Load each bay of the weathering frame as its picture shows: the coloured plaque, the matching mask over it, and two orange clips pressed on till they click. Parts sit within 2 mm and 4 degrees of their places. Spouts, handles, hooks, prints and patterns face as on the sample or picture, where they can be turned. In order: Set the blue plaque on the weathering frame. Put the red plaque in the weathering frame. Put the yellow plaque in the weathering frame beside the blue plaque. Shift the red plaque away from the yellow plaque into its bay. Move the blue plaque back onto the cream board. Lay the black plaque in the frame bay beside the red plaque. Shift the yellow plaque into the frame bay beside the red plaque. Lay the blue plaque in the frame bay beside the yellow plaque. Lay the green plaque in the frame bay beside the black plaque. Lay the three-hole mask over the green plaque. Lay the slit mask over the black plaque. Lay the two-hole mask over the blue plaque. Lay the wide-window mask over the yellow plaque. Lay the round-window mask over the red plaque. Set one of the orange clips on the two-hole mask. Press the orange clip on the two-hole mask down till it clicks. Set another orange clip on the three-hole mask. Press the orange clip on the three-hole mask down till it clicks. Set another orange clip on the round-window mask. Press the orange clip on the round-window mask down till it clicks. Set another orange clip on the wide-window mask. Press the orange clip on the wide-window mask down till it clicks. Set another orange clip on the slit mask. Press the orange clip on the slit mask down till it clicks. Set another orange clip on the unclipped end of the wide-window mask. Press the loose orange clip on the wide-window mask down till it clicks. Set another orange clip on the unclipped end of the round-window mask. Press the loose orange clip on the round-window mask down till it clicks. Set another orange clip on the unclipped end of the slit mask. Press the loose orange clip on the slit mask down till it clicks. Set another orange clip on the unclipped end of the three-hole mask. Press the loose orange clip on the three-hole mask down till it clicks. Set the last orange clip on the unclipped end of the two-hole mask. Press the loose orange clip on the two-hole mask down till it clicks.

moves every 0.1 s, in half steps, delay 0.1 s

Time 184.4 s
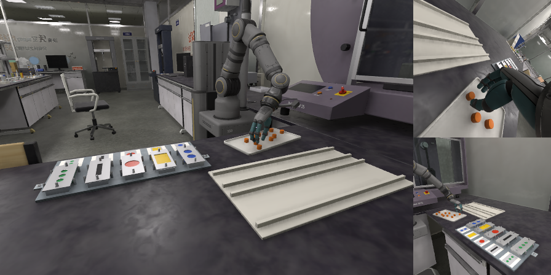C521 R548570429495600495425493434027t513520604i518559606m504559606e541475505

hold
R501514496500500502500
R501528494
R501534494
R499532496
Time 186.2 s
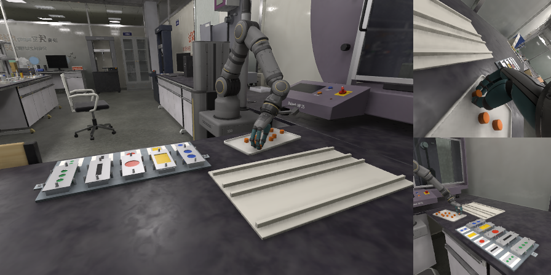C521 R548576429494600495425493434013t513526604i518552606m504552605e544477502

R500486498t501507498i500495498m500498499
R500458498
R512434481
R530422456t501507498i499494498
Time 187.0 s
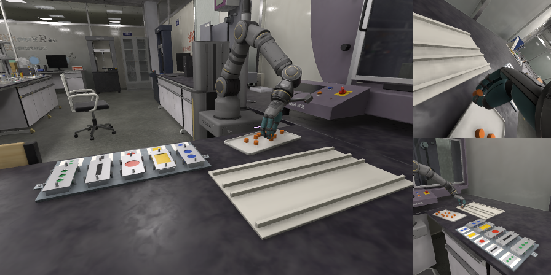C521 R555563418494600496425493434011t513528604i518552605m503551604e544477501

R517496475t502511496i499491497
Rt502512496
Rt501508498i500493498m500499500
hold
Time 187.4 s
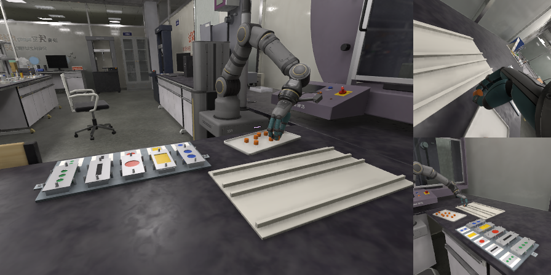C521 R558562414494600496425493434010t513528604i517552605m503550604e546480497

hold
B499497500
B497490500
B493479500
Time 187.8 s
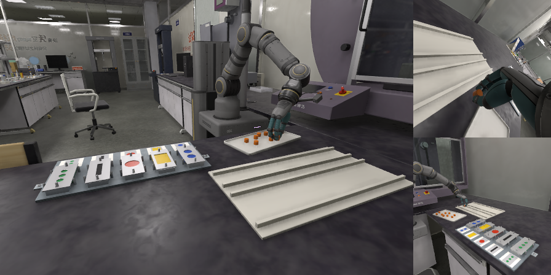C521 R557562414494600495425493434011t512528604i518552605m503551605e546480497

B489468500
B485458500
B482449501
B480443501
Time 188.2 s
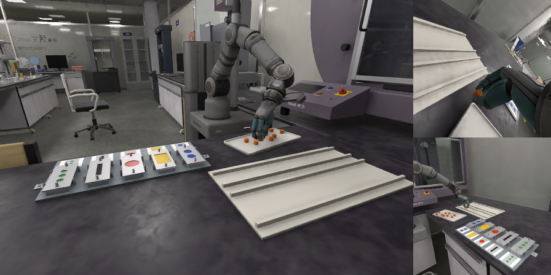C521 R542562413494600495425493434011t512528604i518552605m503551605e533480496

B479439501
B479437500
B479437500
B479440501
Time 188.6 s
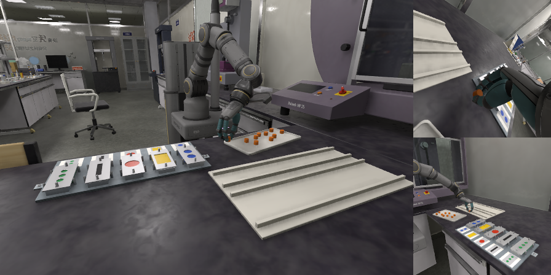C521 R514562412494600495425493434011t512528604i518552605m503551605e506480495

B480444501
B483451500
Rt503508498m500498499 B486459500
B489468500
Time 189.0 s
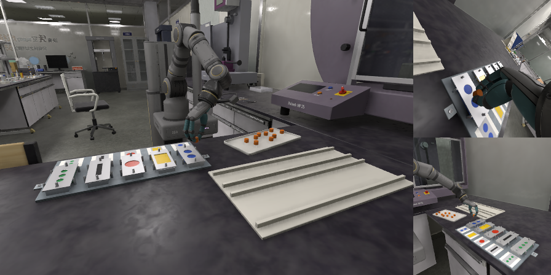C521 R490562411494600495425493434011t512528604i518552605m503551605e480480494

B493478500
B497490500
hold
hold
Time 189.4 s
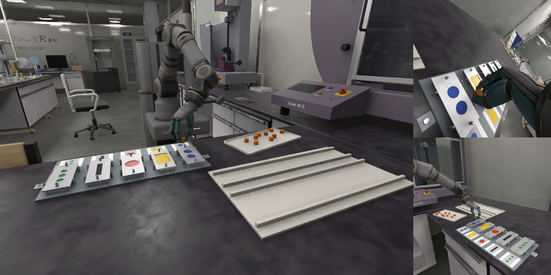C521 R482562410495600495426493434011t514528604i518552605m503550604e470480493

hold
hold
Rt500508498
hold
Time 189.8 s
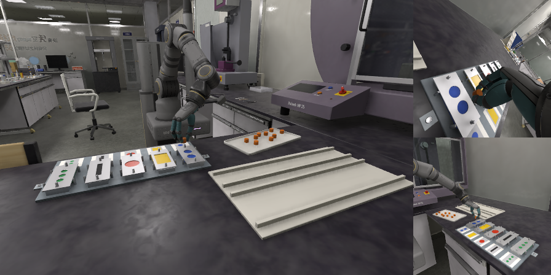C521 R482562410494600495426493434011t514528604i518552605m503550604e470480493

hold
R512500481
R527500459
R542502434
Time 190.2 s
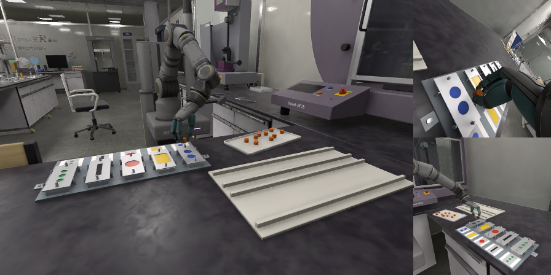C521 R483562409494600495426493434010t513528604i518552605m503550604e470481493

R550506424
R545514432500500498500t502510496i499492497
R533520449t502512496i499491497m501498499
R518522471m501497499
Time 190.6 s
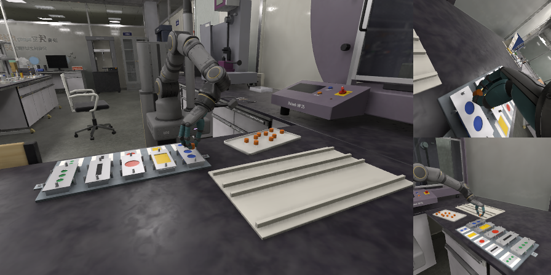C521 R490563399494600496425493434010t513528604i518551605m503550604e475488485

R509520486
Rt501507498i499493498m500499500
hold
hold
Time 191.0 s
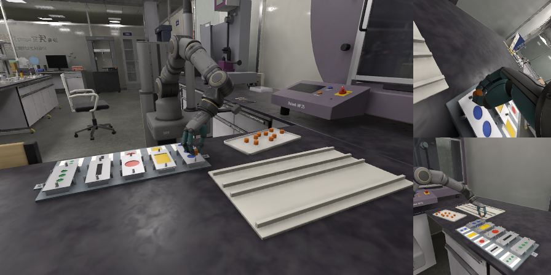C521 R492566396495600496425493434010t513528604i518552605m504550605e477492481

hold
R500506500498500499500
R500512502496500499500
R500516502
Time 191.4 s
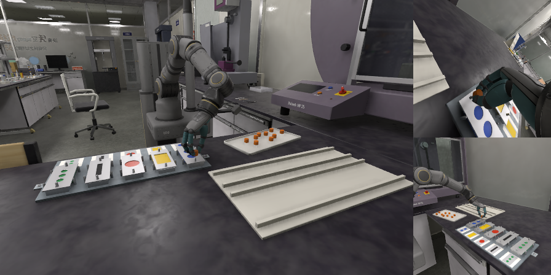C521 R492567396495600495425493434011t513528604i517552605m504551605e477492481

R500516500
R500518500
R500518500
R500514500
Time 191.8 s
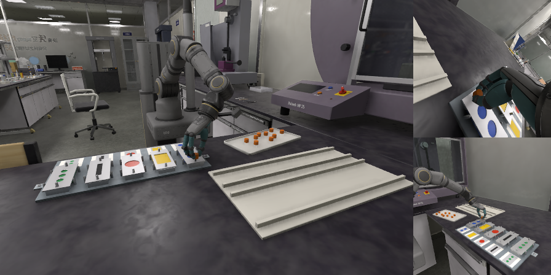C521 R492570396495600493425492434011t513528604i517552605m504550605e477493481

hold
hold
hold
hold
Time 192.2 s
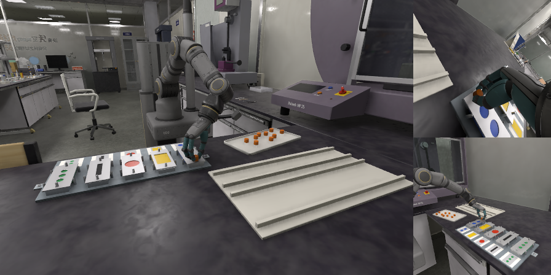C521 R492571396495600493425492434011t512528604i517552605m504551605e478493481

Rt501504499i500496499
Rt501500500i500499500m500499500
Rt500499500i500501500m500501500
Rt500498500i500502500m500502500
Rt500498500i500502500m500503500
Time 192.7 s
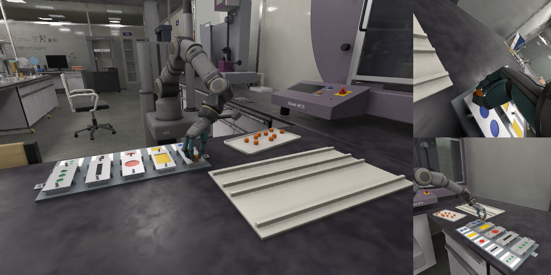C521 R492571396495600493425492434012t512527604i518553606m503551605e478493481

Rt500497500i500503500m500503500
R498500499t500495500i500505499m500506500
Rm500506500
Ri500502500m500504500
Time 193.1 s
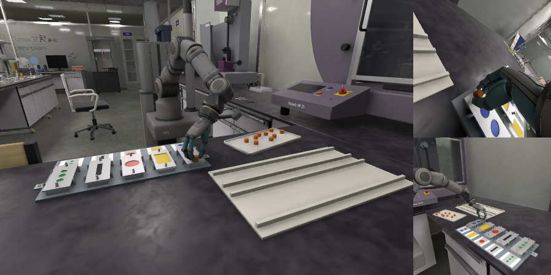C521 R493571396495600493425492434019t512524604i518556606m503555605e478493481

R498500500m500501500
R498492500
R498476499
R507470504
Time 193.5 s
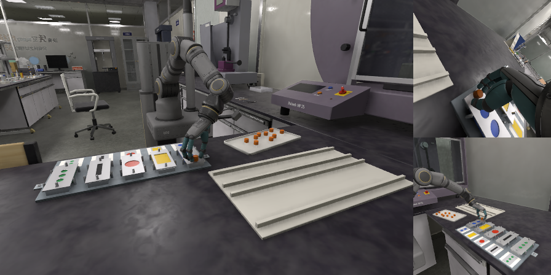C521 R492571396495600493425492434025t512521604i518558606m503559605e478493481

R522476515502500500500
R527490520504500501500
R520500516
R508510508
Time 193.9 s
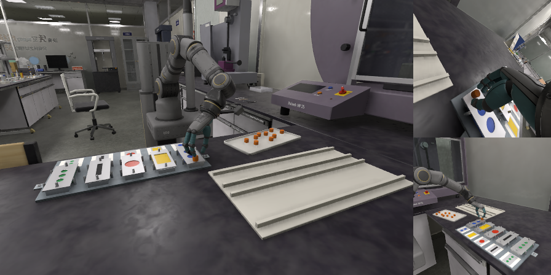C521 R495567398495600494425493434025t512521604i518558606m503559605e478492482

R502516501
R500520500
R500522500
R500526500m500500501
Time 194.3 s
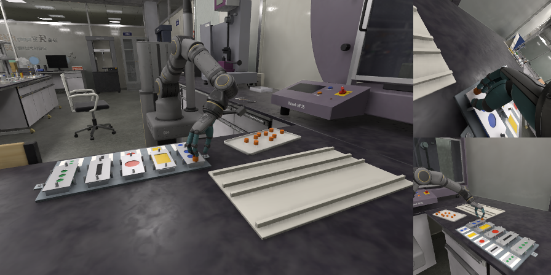C521 R496568399495600495425492434024t512521604i518558605m503558605e478493482

hold
R500516500
R500502500
R492494494
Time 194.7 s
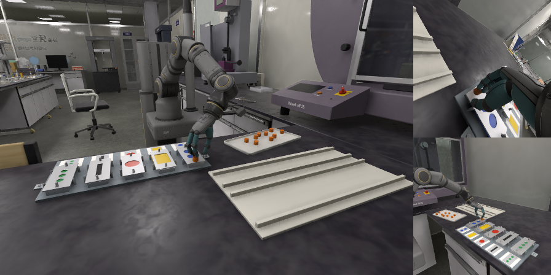C521 R496569398494600494425491434024t512521604i518557605m503558604e479493482

R478494485
R472496478m500501501
R477502483
R487510491
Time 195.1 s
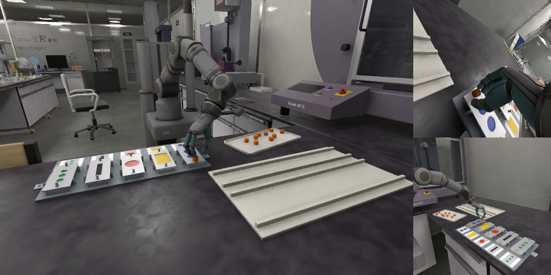C521 R494568397494600495425493434024t512521604i518558606m503558606e477493481

R495520497e510506498
R498522499
hold
hold
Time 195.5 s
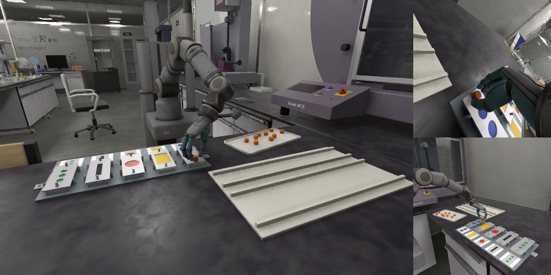C521 R492571396495600495425493434025t512521604i518558606m503559606e478494480

hold
hold
Rt501502501i500496500m500496500
Rt501504501i500494500m500494500
Rt501505500i500494500m500494499
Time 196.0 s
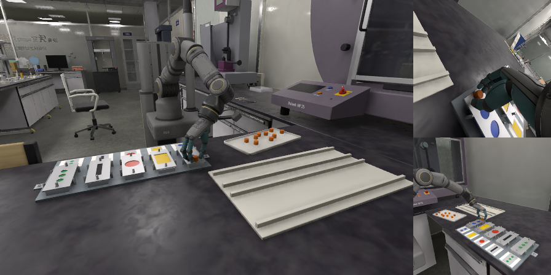C521 R492571396495600495425493434024t512521604i518557606m503558606e478494480

Rt500506500i500494500m500493500
Rt500503499i500498499m500498499
Rt500507498i500495498m500498499
Rt501512496i500493497m500497498
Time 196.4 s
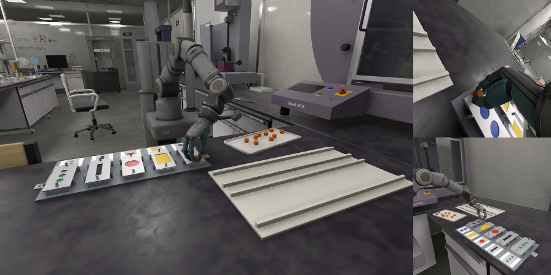C521 R492571396495600495425493434013t513526605i518552606m503551606e478494480

Rt501514495i499491497m500496498
hold
R498496500t502513496i499491497m501495498
R498492500
hold
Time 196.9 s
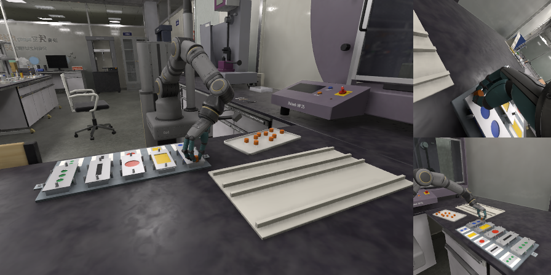C521 R492572396495600495425493434010t513528604i517551605m503551605e478494480

Rt502514495m500495498
Ri499490497
hold
hold
Rt501507498i500495498m500497499
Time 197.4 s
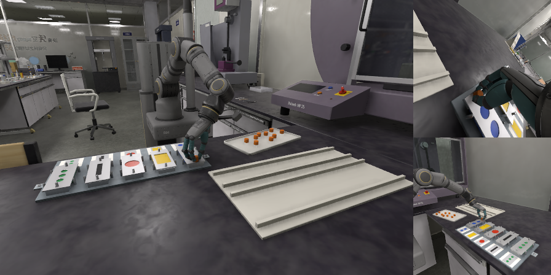C521 R492571396495600495425493434010t513528604i517550605m503551605e478494480

Rt499500500i501500500m501500500
R498494500t500499500i500501500m500501500
Rt500499500i500502500m500502500
Rt500498500i499502500m500502500
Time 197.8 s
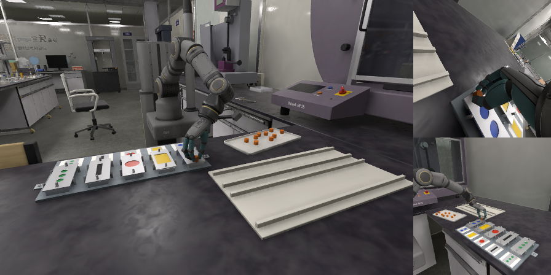C521 R492571396495600495425493434013t513526604i518552606m504552606e478494480

Rt500498500i500503500m500503500
Rt500494500i500506500m500506500
Rt500495500
hold
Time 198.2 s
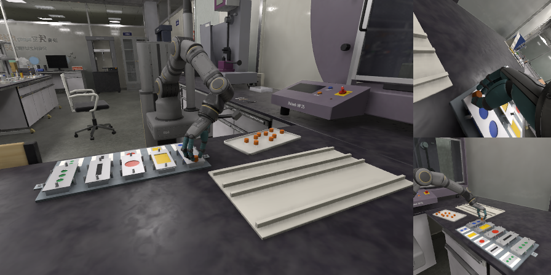C521 R492571396495600495425493434019t513524604i518555606m503555606e478494480

hold
hold
hold
R503486503
R509464510500498500500
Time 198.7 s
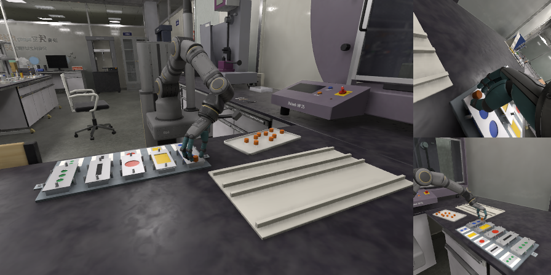C521 R492571396495600495425493434026t513520604i518559606m503559606e478494480

R528450530500494500500
R553452557500488500500
R575466583500484500500
R589480598500480500500
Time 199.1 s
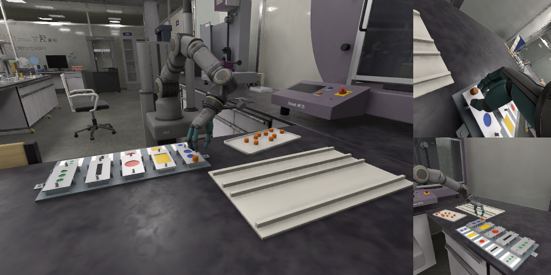C521 R497564401495600495428493431026t513520604i518559606m503559606e478490484

R595490607500478500500
R596496609500478500500
R598498608500478500500
R598500608502478500500
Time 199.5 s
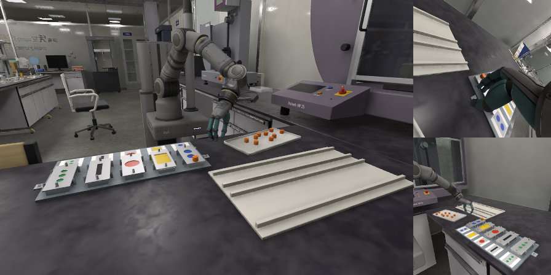C521 R512562418495600494436492423026t513520604i518559606m503559606e479485492

R598500608502478500500
R596502609502478500500
R590508600502480500500e527502535
R576514587500482500500
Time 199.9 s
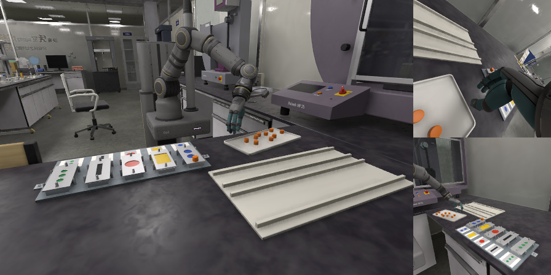C521 R528563435496600494446493416026t513520604i518559606m503559606e482483498

R559524566
R542532546500492500500
R525536527
R513532513
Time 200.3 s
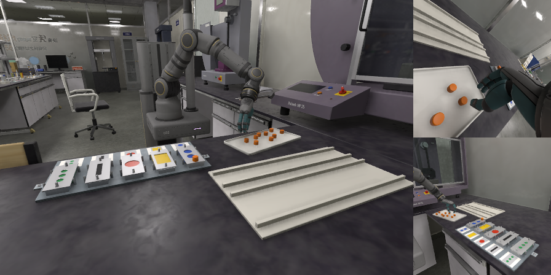C521 R538566445496600493452492413026t513520604i518559606m503559606e486484502

R503524505
hold
hold
hold
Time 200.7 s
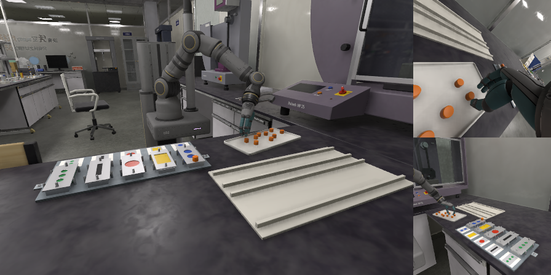C521 R539570446497600493453493412026t513520604i518559606m503559606e488486502

hold
R501514496
R501528494502500500500
R501536494
R501532496
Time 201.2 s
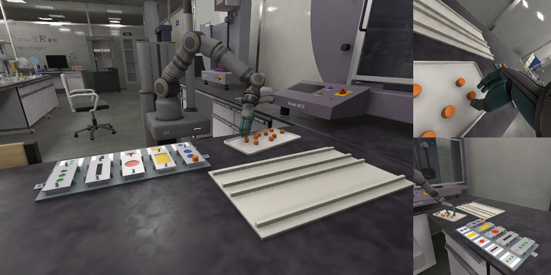C521 R539572446497600494453493412026t513520604i518559606m503559606e489487501

R500522498
R500510498
hold
hold
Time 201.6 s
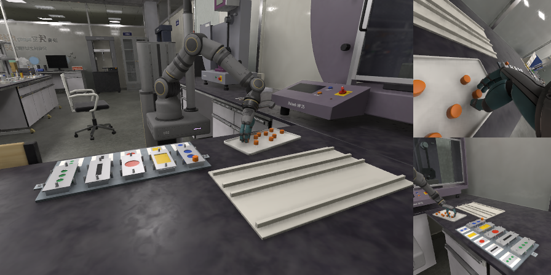C521 R539576446497600494453493412026t513520604i518559606m503559606e491488500

hold
Rt500505500i500494500m500494500
hold
Rt500505500i500494500m500494500
Rt500504500i500494500m500494500
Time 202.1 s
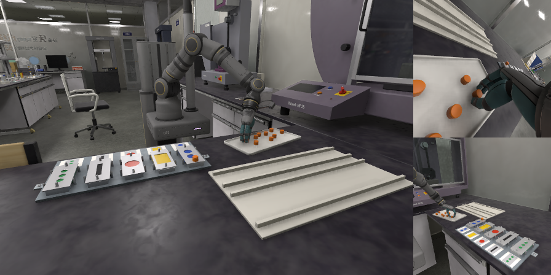C521 R539576446497600494453493412018t513524604i518554606m503554606e491489500

Rt500503500
Rt500502500i500498499
Rt500504499i500496499m500499499
Rt501510497i499493497m500498498
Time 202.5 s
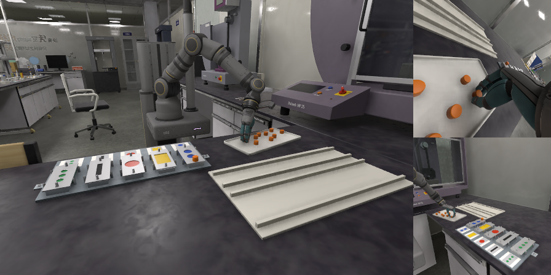C521 R539576446497600494453493412013t513525605i518551606m503550606e491488500

Rt501514496i499491497m500497498
Rt501512496
R498484499t502513496i500490497m500496499
R498456499
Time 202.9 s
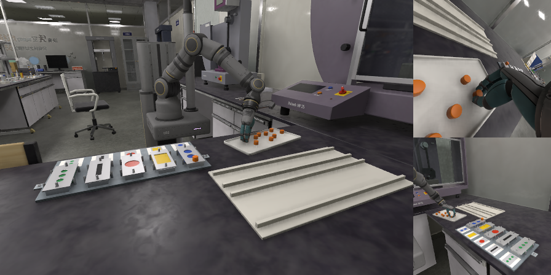C521 R539576446497600494453493412010t512527604i517551605m503549605e491489500

R480432486500502500500
R451422468500504500500
R418432448500508500500
R393454433500510500500
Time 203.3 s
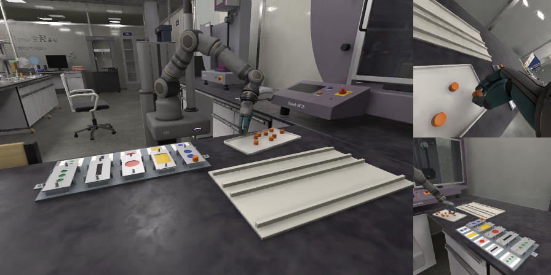C521 R535567443497600494452493413010t512527604i518550606m503548605e487485501

R381474426500510500500
R374488421500510500500
R372494420500510500500
R372498420500510500500
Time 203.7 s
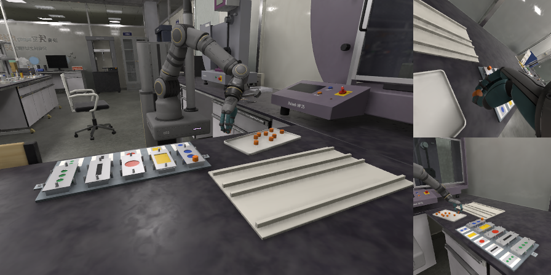C521 R517562432497600494447494416010t512527604i518550606m503548605e477480501

R372498420500510500500
R374500419500510500500
R372498420498510500500
R372500420498510500500e477502481
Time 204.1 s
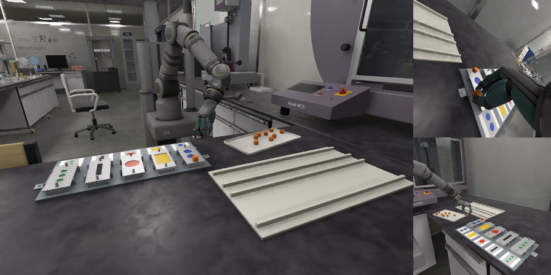C521 R498562419496600495442494419010t512527604i518550606m503548605e471478499

R372498420500510500500e480504476
R374498419500510500500
R374498419500508502500
R372500420499508502500
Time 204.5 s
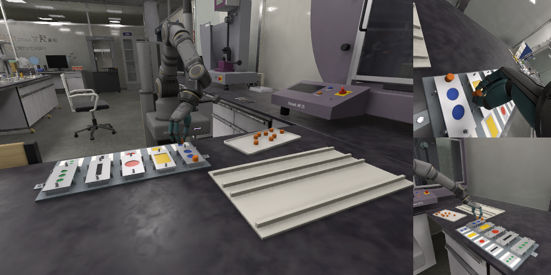C521 R478562406496600495438494422010t512527604i518550606m503548605e467479495

R372498420498510500500
R372500422498510500500
R374500421500510500500
R374498419498510500500
